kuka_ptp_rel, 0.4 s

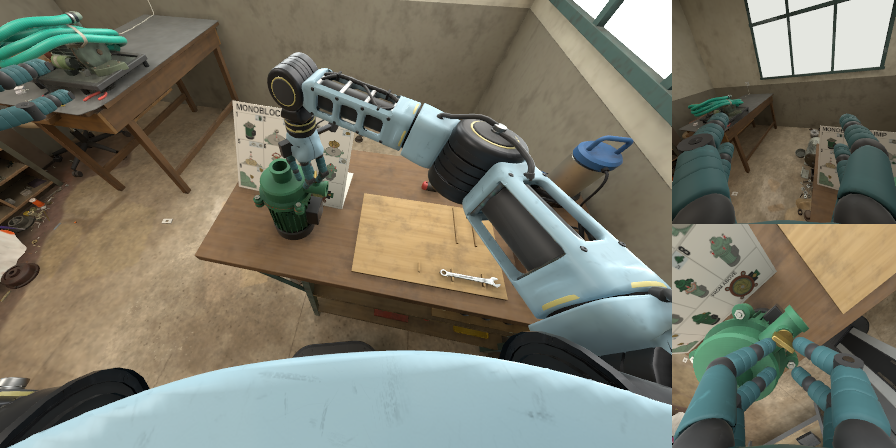R joints 85 1 -80 62 80 -97 -153, 524 34 266, 0 0 -100, -84 -54 0, 17, tips 18 -16 131, 19 17 132, -19 16 131, -19 -17 131. L joints -7 47 47 137 -128 60 -83, 477 426 527, 100 4 -7, 3 -99 -14, 112, tips 19 66 131, 19 -66 131, -19 -66 131, -19 66 131. Torso joints 769. Base. Camera 123 -3 675, 53 -4 -84, -8 -100 0

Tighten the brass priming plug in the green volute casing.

R: PTP_REL {A1 -0.31, A2 -2.24, A3 1.37, A4 -4.61, A5 -1.52, A6 -0.46, A7 26.02}
R: GRIP(14.6)
R: SET_thumb({thumb_x 0.8, thumb_y -0.6, thumb_z -0.1})
R: SET_index({index_x 0.0, index_y 2.6, index_z 0.2})
R: SET_middle({middle_x 0.0, middle_y -5.6, middle_z 0.0})
R: SET_ring({ring_x 0.0, ring_y 5.6, ring_z 0.0})
L: PTP_REL {A1 0.04, A2 0.05, A3 0.00, A4 0.06, A5 -0.02, A6 0.06, A7 0.08}
